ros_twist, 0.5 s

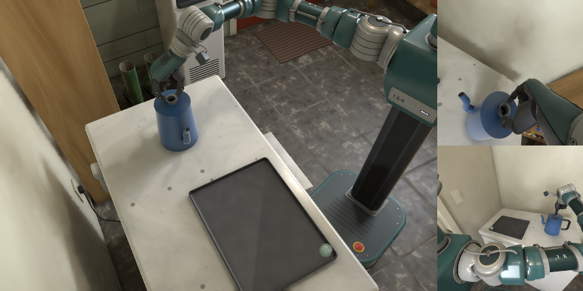R 539 -495 196, 1 2 -100, 92 -39 0, 21, tips 14 21 124, 15 69 125, 7 45 63, -10 43 56, -22 41 51. Base. Camera 934 175 966, -39 -45 -80, -73 68 -4

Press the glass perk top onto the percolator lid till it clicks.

twist: {linear: {x: -0.008, y: 0.186, z: 0.019}, angular: {x: -0.01, y: 0.00, z: 0.05}}
gripper: {position: 0.037}
thumb: {thumb_x: 0.001, thumb_y: -0.015, thumb_z: 0.000}
index: {index_x: 0.000, index_y: 0.025, index_z: 0.000}
middle: {middle_x: -0.001, middle_y: -0.001, middle_z: 0.019}
ring: {ring_x: 0.000, ring_y: -0.004, ring_z: 0.015}
little: {little_x: -0.001, little_y: -0.001, little_z: 0.008}
cmd_vel: {linear: {x: 0.000, y: 0.000}, angular: {z: 0.000}}
